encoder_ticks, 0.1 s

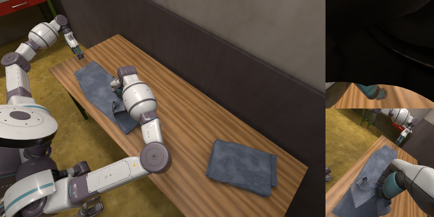R joints 139 18 -86 101 114 -70 -21, 598 172 205, 4 -17 -99, -23 96 -17, 1, tips 21 45 153, 28 68 154, 5 66 155. L joints -11 88 56 61 122 -105 -100, 491 829 108, 1 0 -100, -23 97 0, 68, tips 22 -14 153, 30 -102 155, 6 -103 155. Torso joints 279. Base. Camera 425 -530 1102, 32 46 -83, 85 -53 3
3635,2257,1065,3194,3342,1253,1804,1,21,45,153,28,68,154,5,66,155,1919,3051,2687,2741,3434,849,909,68,22,-14,153,30,-102,155,6,-103,155,279,0,0,2048

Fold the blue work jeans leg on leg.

3643,2200,1044,3173,3321,1260,1834,0,25,75,141,28,48,146,6,56,149,1918,3050,2686,2741,3434,849,908,69,21,-14,153,30,-102,155,6,-102,154,279,0,0,2048
